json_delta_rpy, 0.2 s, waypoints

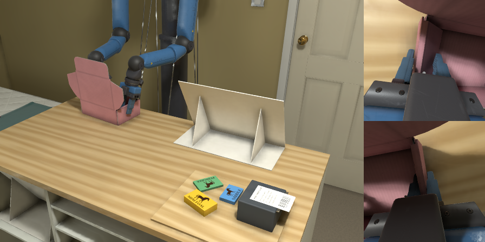R 476 -122 38, 26 -2 -96, -6 -100 0, 13. L 489 103 54, 29 -14 -95, -9 -99 12, 39. Base. Camera 1669 1103 737, -78 -45 -44, -51 86 0

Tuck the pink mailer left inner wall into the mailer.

{"right": {"position": {"x": -0.1, "y": 0.4, "z": -1.4}, "rotation": {"roll": -0.1, "pitch": 0.2, "yaw": 0.6}, "grip": 0.00}, "left": {"position": {"x": 12.6, "y": 4.5, "z": -11.5}, "rotation": {"roll": 8.2, "pitch": -15.4, "yaw": 0.9}, "grip": 0.38}, "base": {"forward": 0.0, "left": 0.2, "turn_left": 0.0}}
